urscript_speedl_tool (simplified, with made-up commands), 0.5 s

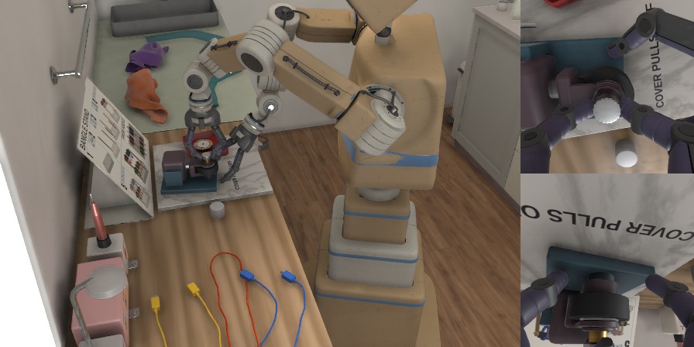R -148 865 1233, -62 74 -24, 36 0 -93, 71, tips 0 -44 146, 0 43 147. L -177 810 1228, 0 100 0, 100 0 3, 17, tips 0 17 145, 0 -17 146. Base. Camera 1711, -2 58 81, 100 4 0

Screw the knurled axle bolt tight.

right: speedl(in_tool([0.000, 0.000, 0.000, 0.00, 0.00, 0.00]), a=5)
right: rq_move(112)
right: set_thumb([0.000, 0.000, 0.000])
right: set_index([0.000, 0.000, 0.000])
left: speedl(in_tool([0.000, 0.000, 0.000, 0.00, 0.00, 0.00]), a=5)
left: rq_move(202)
left: set_thumb([0.000, 0.063, 0.029])
left: set_index([0.000, -0.088, 0.049])
set_base([0.000, 0.000, 0.000])
